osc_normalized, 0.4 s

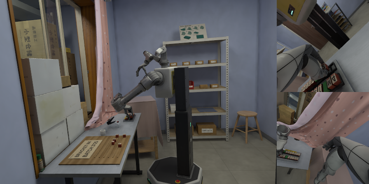R 407 -242 483, 0 0 -100, 100 0 0, 104, tips 9 -10 133, 25 112 135, 7 113 135, -11 113 131. L 460 14 58, -15 -28 -95, 93 30 -23, 8, tips 16 -33 134, 17 -67 135, 7 -48 68, -12 -47 60. Base. Camera -474 1725 598, 43 -89 -14, -90 -42 -7

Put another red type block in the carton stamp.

[0.000, 0.000, 0.000, 0.000, 0.000, 0.000, -1.00, 0.000, 0.000, 0.000, 0.000, 0.000, 0.000, 0.000, 0.000, 0.000, 0.000, 0.000, 0.000, 0.007, 0.010, -0.038, 0.007, -0.005, 0.004, 1.00, -0.006, 0.000, 0.006, 0.000, 0.000, 0.000, 0.000, 0.000, 0.000, 0.000, 0.000, 0.000, 0.000, 0.000, 0.000]
